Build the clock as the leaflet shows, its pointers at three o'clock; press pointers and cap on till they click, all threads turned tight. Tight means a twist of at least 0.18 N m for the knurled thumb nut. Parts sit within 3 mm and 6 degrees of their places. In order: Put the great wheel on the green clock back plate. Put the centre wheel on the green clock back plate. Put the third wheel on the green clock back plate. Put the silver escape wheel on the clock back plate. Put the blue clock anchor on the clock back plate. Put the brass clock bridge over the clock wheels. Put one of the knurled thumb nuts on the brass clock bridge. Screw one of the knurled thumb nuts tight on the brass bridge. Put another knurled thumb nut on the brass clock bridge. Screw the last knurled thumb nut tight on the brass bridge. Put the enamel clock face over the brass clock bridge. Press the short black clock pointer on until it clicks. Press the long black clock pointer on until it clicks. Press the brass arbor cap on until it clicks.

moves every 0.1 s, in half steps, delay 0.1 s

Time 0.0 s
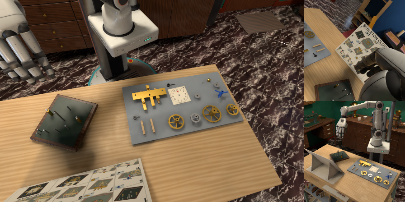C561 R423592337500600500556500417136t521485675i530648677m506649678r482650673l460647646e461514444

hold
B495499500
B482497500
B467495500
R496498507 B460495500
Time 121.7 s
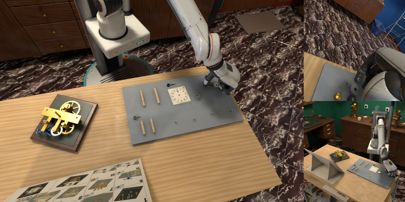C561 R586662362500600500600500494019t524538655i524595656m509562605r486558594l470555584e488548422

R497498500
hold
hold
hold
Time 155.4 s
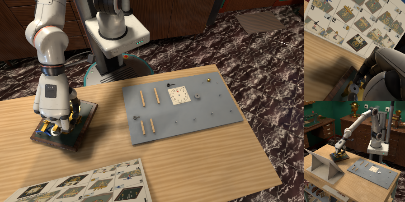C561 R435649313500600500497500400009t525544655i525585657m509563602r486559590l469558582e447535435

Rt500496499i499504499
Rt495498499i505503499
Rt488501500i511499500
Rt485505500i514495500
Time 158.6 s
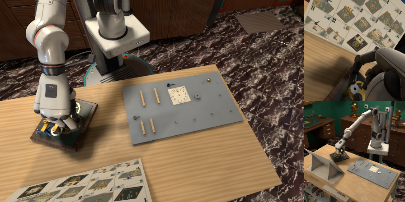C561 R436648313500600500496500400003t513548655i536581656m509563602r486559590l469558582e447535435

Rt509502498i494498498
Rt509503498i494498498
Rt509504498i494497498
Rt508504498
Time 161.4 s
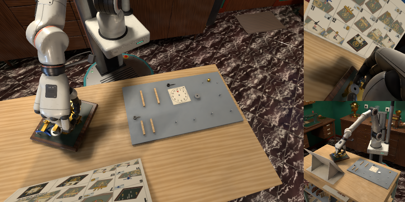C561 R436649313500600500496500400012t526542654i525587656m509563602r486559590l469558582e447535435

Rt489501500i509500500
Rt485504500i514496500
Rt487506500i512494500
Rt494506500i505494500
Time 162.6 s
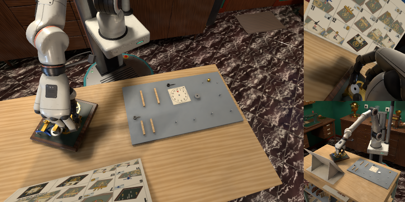C561 R436649313499600500496500400003t514548655i535582656m509563602r486559590l469558582e447535435

Rt509503498i493498498
Rt509504498i494497498
Rt508505498
Rt505500500i498500500
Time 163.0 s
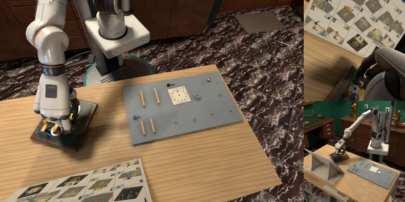C561 R436649313500600500496500400009t523544655i526585656m509563602r486559590l469558582e447535435

Rt503498500i499503500
Rt502496499i499505499
Rt498497499i501504499
Rt492499500i507501500
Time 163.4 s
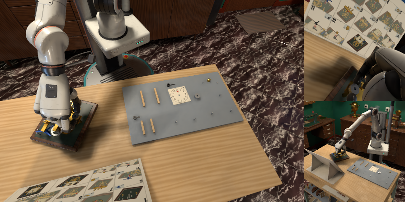C561 R436649313500600500496500400014t526541655i525589656m509563602r486559590l469558582e447535435

Rt487503500i513497500
Rt486506500i514494500
Rt491506500i508494500
Rt498506499i501494499
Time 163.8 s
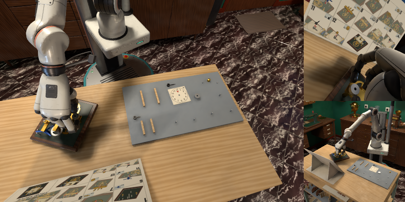C561 R436649313499600500496500400008t510544654i540585656m509563602r486559590l469558582e447535435

Rt503507499i496493499
Rt505507499i496493499
Rt505504500i497496499
Rt505503499i496497498
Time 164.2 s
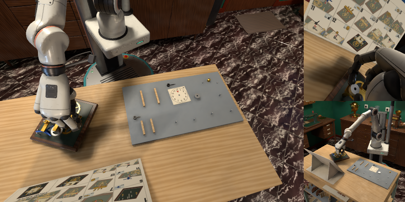C561 R436649313500600500496500400000t511549655i538579656m509563602r486559590l469558582e447535435

Rt506502499i495498498
Rt508502498i495499498
Rt509502498i494498498
Rt510503498i494498498
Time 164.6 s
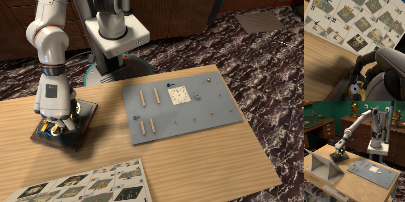C561 R436649313499600500496500400006t516546655i533583656m509563602r486559590l469558582e447535435

Rt509503498i494497498
Rt509505498i496496498
hold
Rt504499500i499502500
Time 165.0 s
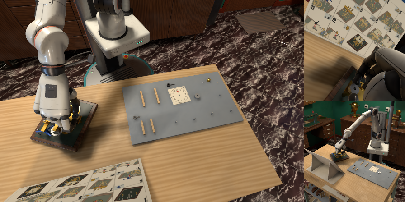C561 R436649313499600500496500400009t523544655i526585656m509563602r486559590l469558582e447535435

Rt502496500i499505500
hold
Rt495498499i504502499
Rt489502500i511498500
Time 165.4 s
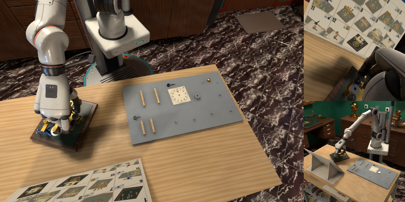C561 R436649313500600500496500400015t524540655i526589656m509563602r486559590l469558582e447535435

Rt485505500i514495500
Rt488507500i510494500
Rt495506499i504494499
Rt502506499i499494499
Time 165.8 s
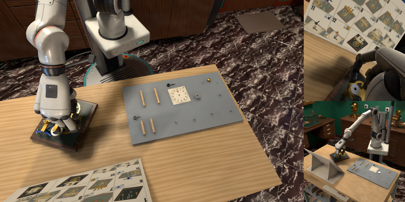C561 R436649313499600500496500400005t509547654i541583656m509563602r486559590l469558582e447535435

Rt505507499i496493498
Rt505505500i496495499
Rt505504499
Rt506503499i496497498
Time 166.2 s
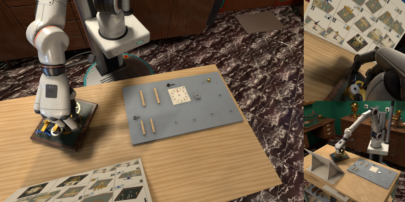C561 R436649313500600500496500400001t511549655i538580656m509563602r486559590l469558582e447535435

Rt507502498i494498497
Rt509502498i494498497
Rt510502498i494498498
Rt510503498i494497498
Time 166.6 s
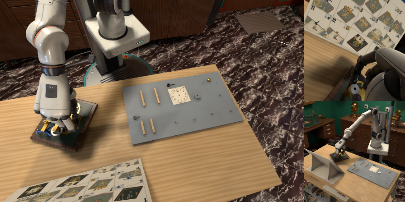C561 R436649313499600500496500400006t516546655i533584656m509563602r486559590l469558582e447535435

Rt509505498i494496498
Rt507505498
Rt504500500i499501500
Rt502497500i499504500
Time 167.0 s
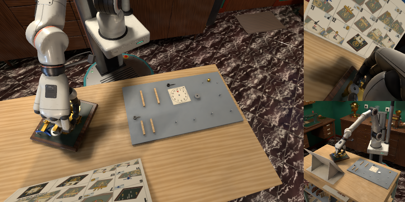C561 R436649313500600500496500400009t525544655i525585656m509563602r486559590l469558582e447535435

Rt501496500i499505500
Rt497497500i502503500
Rt491500500i509500500
Rt486504500i513496500
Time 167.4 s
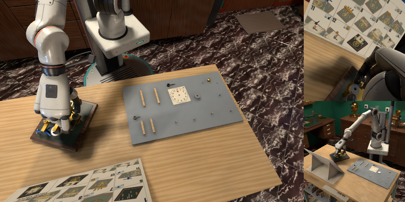C561 R436649313500600500496500400015t522540655i529589657m509563602r486559590l469558582e447535435

Rt486506500i512494500
Rt492506499i506494499
Rt499506499i500494499
Rt504507499i496493498
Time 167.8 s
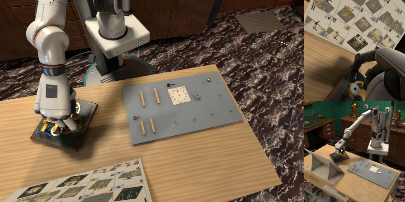C561 R436649313499600500496500400005t509547654i540583656m509563602r486559590l469558582e447535435

Rt505506499i496494498
Rt505504500i497496499
Rt506503499i497497499
Rt507502498i496498498
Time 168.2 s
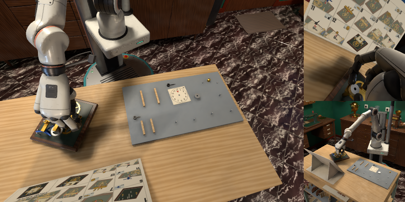C561 R436649313499600500496500400001t511549655i538580656m509563602r486559590l469558582e447535435

Rt508502498i494498498
Rt509502498i494498498
Rt509502498i493498498
Rt509503498i494497498
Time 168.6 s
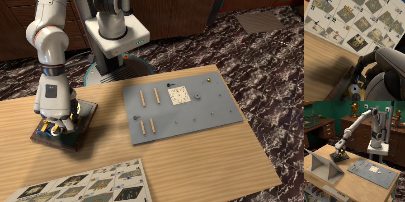C561 R436649313500600500496500400006t518546655i531583657m509563602r486559590l469558582e447535435

Rt508504498
hold
Rt503498500i499503500
Rt502496500i499505500
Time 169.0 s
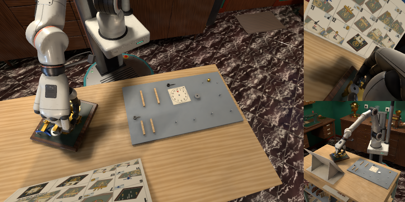C561 R436649313500600500496500400008t525544655i526584656m509563602r486559590l469558582e447535435

Rt500496500i500505500
Rt493498500i505502500
Rt487502500i512498500
Rt485505500i514495500
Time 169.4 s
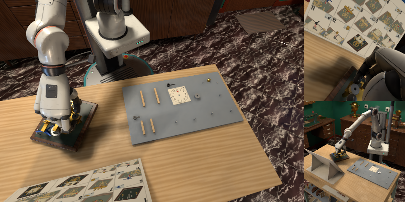C561 R436649313500600500496500400014t518541655i532589656m509563602r486559590l469558582e447535435

Rt490506500i510494500
Rt497506499i502494499
Rt503507499i497493498
Rt504507499i495493498
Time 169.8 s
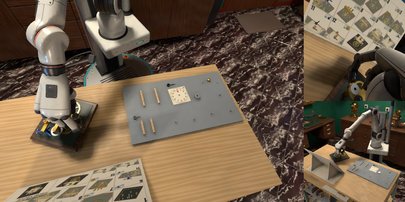C561 R436649313500600500496500400003t510548654i540582656m509563602r486559590l469558582e447535435

Rt505504500
Ri497497499
Rt506502499i496498499
Rt507502498i495499498
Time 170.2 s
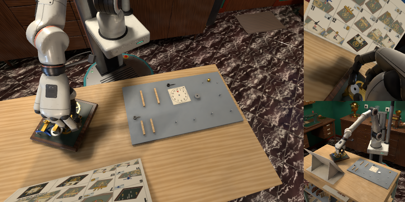C561 R436649313499600500496500400002t513549655i537580656m509563602r486559590l469558582e447535435

Rt508502498i494499498
Rt509502498i494498498
Rt509503498i494497498
Rt509504498i496497498
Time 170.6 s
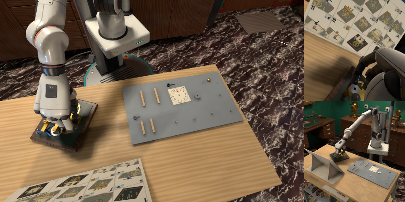C561 R436649313500600500496500400007t520545655i528584656m509563602r486559590l469558582e447535435

Rt507505498
Rt504499500i499501500
Rt502496500i498504500
Rt501496500i499505500
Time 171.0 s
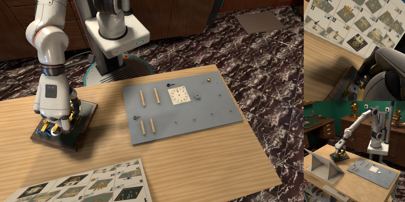C561 R436649313500600500496500400010t526543655i526585656m509563602r486559590l469558582e447535435

Rt496497500i503503500
Rt489500500i509500500
Rt485504500i513496500
Rt487506500i512494500
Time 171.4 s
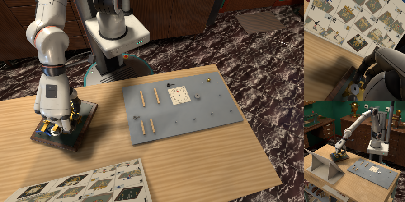C561 R436649313500600500496500400013t515542655i535588656m509563602r486559590l469558582e447535435

R499500501t494507499i505494499
Rt501507499i499494499
Rt505507499i496493498
Rt505505500i496495499
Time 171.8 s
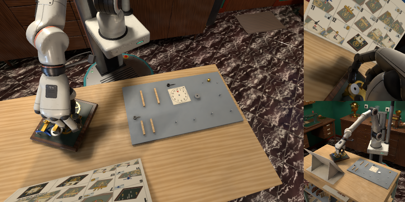C561 R436649313499600500496500400001t510549654i539581656m509563602r486559590l469558582e447535435

Rt505503500
Rt505502499i496497499
Rt507501498i496498498
Rt508501499i495498498
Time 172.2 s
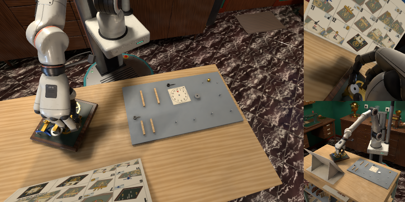C561 R436649313499600500496500400002t513549655i536581657m509563602r486559590l469558582e447535435

Rt509502499i494498498
Rt509503498i493498498
Rt509503498i494497498
Rt508504498
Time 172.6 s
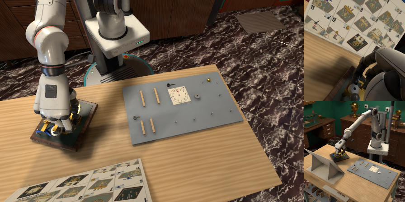C561 R436649313500600500496500400008t522545655i527584656m509563602r486559590l469558582e447535435

Rt505500500i499500500
Rt502498500i499503500
R501498501t501496500i499505500
Rt498497499i501504499
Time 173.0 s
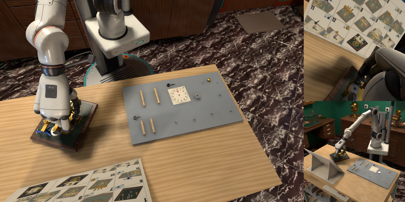C561 R436649313500600500496500400011t526543655i525587656m509563602r486559590l469558582e447535435

Rt492499500i507501500
Rt486503500i512497500
Rt486506500i514494500
Rt491506500i508494500
